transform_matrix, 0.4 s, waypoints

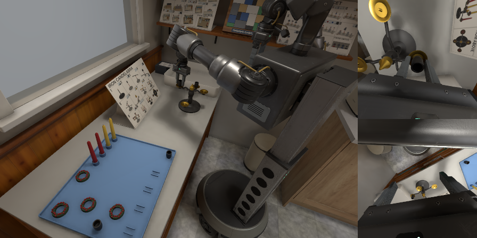R 210 14 462, 0 0 -100, -26 97 0, 110. L 608 131 172, 0 0 -100, 97 24 0, 36. Base. Camera -224 837 766, 58 -50 -64, -61 -79 8
right matrix: -0.966 -0.260 0.002 0.210 -0.260 0.966 0.001 0.014 -0.003 0.000 -1.000 0.462; gripper: 0.110
left matrix: -0.242 0.970 0.004 0.608 0.970 0.242 0.002 0.131 0.001 0.004 -1.000 0.172; gripper: 0.036
base: 0.000 0.000 0.000

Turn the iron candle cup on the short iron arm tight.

right matrix: -0.966 -0.260 0.003 0.210 -0.260 0.966 0.001 0.015 -0.003 0.000 -1.000 0.462
left matrix: -0.847 0.532 0.002 0.608 0.532 0.847 0.004 0.131 0.001 0.005 -1.000 0.172
